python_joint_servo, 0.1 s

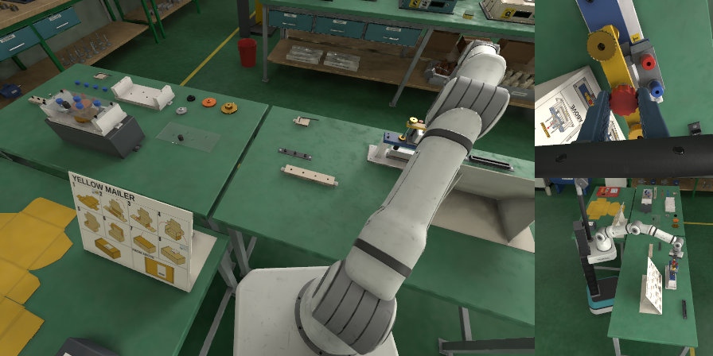R joints 39 58 46 0 77 88, 628 -453 222, 0 0 -100, 80 -60 0, 27. Torso joints 591. Base. Head -2 53. Camera -3 147 764, 60 -2 -80, -4 -100 0
arm.servo_j([0.673, 1.006, 0.796, 0.000, 1.340, 1.542])
arm.gripper.move(0.027)
torso.move(0.591)
base.move(0.000, 0.000, 0.000)
head.move(-0.036, 0.932)

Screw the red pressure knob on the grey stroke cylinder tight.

arm.servo_j([0.673, 1.006, 0.793, 0.000, 1.342, 2.066])
arm.gripper.move(0.000)
head.move(-0.034, 0.932)
